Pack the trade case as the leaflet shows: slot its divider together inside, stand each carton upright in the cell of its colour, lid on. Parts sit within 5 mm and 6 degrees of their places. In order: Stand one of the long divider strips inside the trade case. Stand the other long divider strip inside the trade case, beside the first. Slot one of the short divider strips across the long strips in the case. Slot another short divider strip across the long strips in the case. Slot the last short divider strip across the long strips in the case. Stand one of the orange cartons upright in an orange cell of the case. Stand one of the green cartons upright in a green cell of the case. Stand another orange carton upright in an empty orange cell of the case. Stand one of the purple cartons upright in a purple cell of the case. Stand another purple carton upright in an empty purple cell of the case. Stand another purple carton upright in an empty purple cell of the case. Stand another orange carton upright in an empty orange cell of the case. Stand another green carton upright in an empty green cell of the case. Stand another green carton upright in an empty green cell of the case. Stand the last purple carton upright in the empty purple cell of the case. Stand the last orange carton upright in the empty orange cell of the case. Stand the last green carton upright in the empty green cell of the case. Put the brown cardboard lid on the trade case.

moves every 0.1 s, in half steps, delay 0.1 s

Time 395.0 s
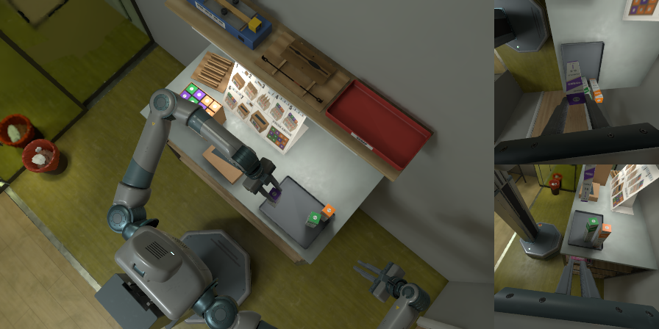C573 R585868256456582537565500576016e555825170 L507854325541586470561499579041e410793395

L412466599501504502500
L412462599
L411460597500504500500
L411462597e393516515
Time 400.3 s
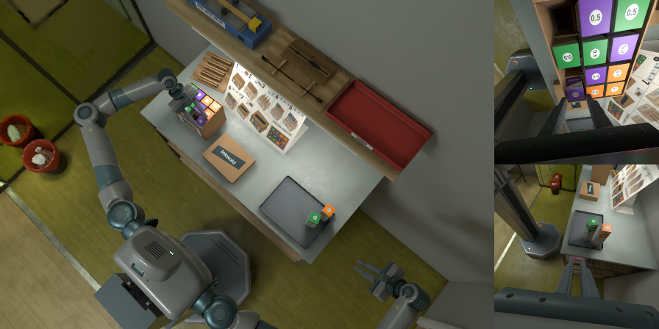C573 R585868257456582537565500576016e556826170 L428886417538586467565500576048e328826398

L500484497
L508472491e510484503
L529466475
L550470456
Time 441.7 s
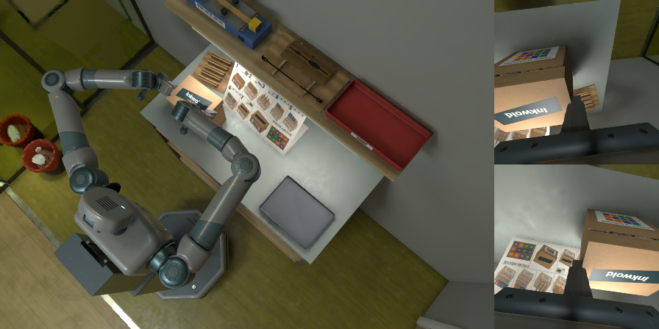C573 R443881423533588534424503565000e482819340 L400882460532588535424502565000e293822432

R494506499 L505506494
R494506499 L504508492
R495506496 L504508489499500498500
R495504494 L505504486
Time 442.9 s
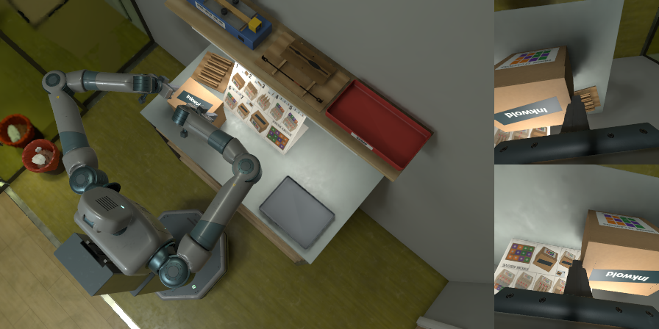C573 R443885422534587536424502566000e483822339 L400886459533587537424501565000e293823432

R496508501 L504508495
R494508499 L504508495
R494508499 L502508493
R494508499 L504508492
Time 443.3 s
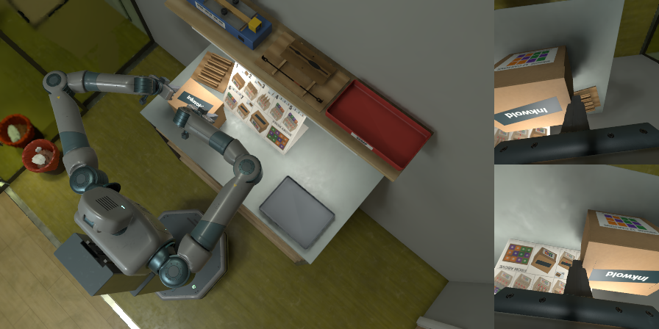C573 R443887422534586538424501565000e483823339 L400888459533586538424500565000e293824432

R494510499 L504508492
R494510499 L505508494
R494510499 L505508494
R494508499 L505508494
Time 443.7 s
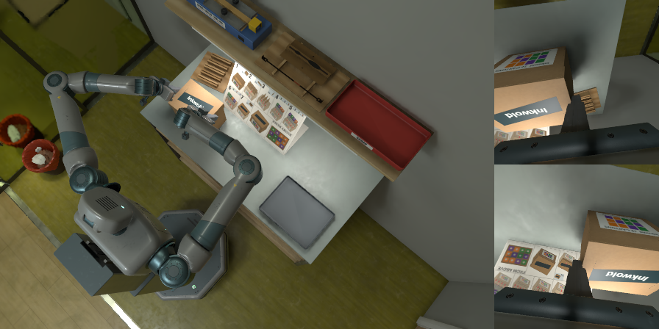C573 R443890422534586538424501565000e483825339 L400890459533586538424500565000e293825432

R494508499 L504508492
R494508499 L504508492
R494508499 L504508492
R494508499 L505508494
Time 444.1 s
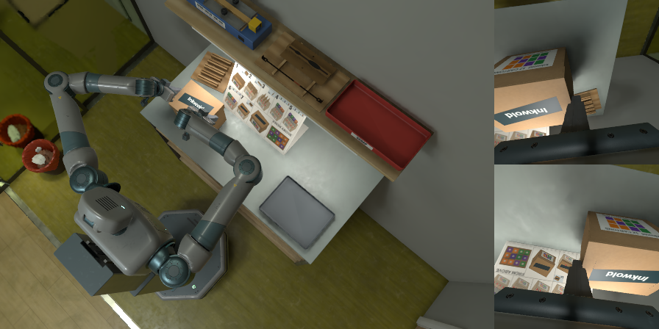C573 R443892422534586538424501565000e483826339 L400892459533586538424500565000e293826432

R494506499 L505506494
R500496497500500500500 L502496496500500500500
hold
hold
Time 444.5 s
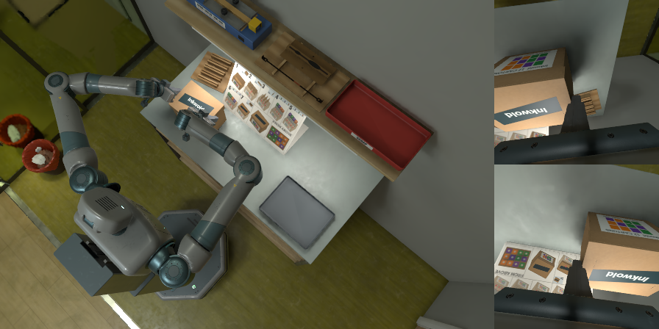C573 R443893422534586537424501565000e483827339 L400893459533586538424500565000e293826432

hold
hold
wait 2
R505496491 L496496501499500498500
R513492485 L488492507
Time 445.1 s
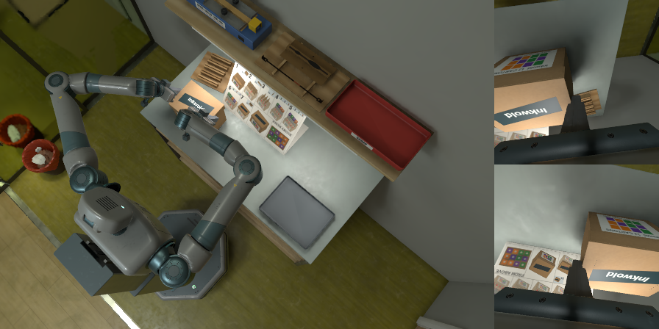C573 R444893422534586537424502565000e483826339 L400893459533586538424500565000e294826432

R520478480 L483478511
R518462481 L483460511
R514440482 L482438506
R507424477500500500528 L478422502500500500528
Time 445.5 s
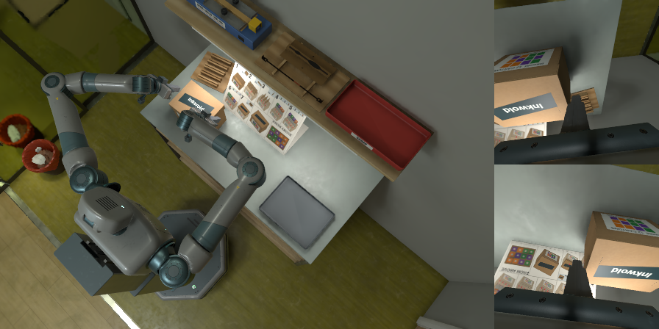C573 R447888419534586538424501565000e486824337 L397889462534586538424501565000e291825431

R503412462 L464412495
R498408446500500500532 L447410488500500500540
R497414434 L438414485500500500540
R496422432500500500510 L437422483500500500540
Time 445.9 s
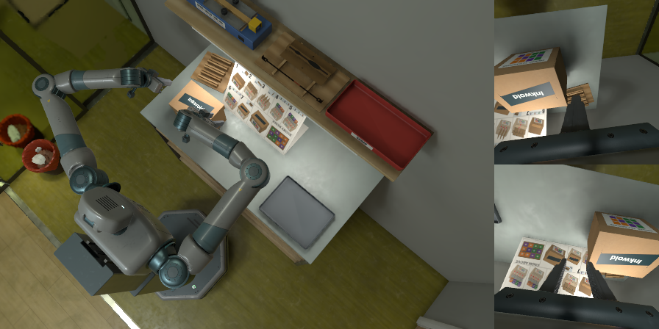C573 R447873412534586538424501565050e490815333 L390874461534586538424501565000e284822428

R496440445 L449440486501500502540
R498458461 L463458491501500502524
R498478478 L481476495
R501490489
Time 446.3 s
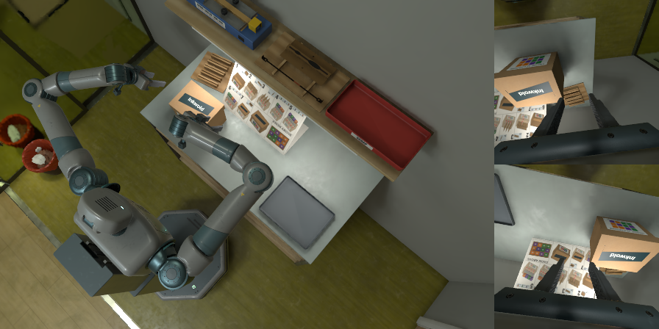C573 R446863403533586538424501565060e493807329 L381863459534586538424501565060e276821423

hold
hold
hold
hold
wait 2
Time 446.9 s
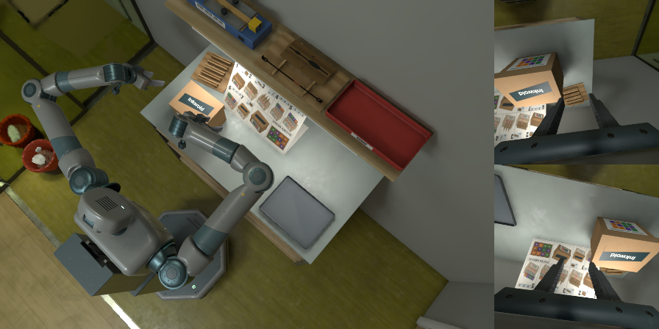C573 R446862403534586538424501565060e493806328 L381863459533586538424501565060e276821423

L502498496
hold
hold
hold
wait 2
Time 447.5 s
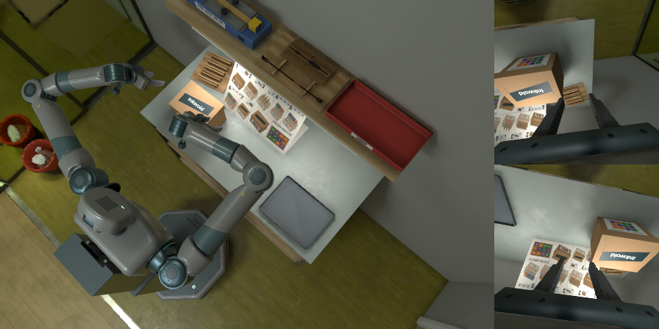C573 R446862403534586538424501565060e493806328 L381863459533586538424501565060e276821423

hold
hold
hold
hold
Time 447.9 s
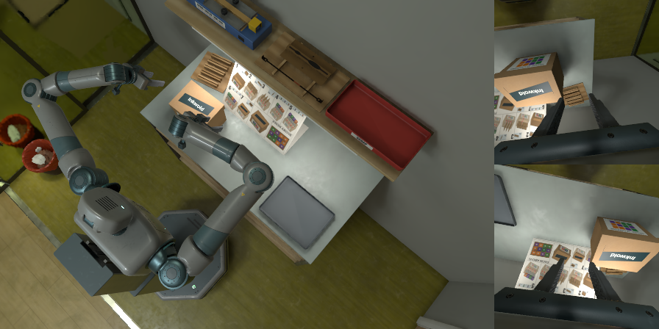C573 R446862403534586538424501565060e493806328 L381863459533586538424501565060e276821423

done
